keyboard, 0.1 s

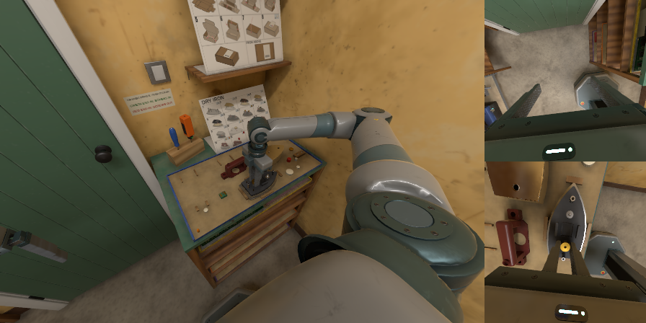R 54 554 443, 0 100 0, 55 0 -84, 24. L -533 478 89, 0 100 0, 83 0 56, 128. Base. Head -34 44. Camera 621, 0 70 71, 100 0 0

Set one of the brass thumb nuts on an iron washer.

R> f1 q6 x10
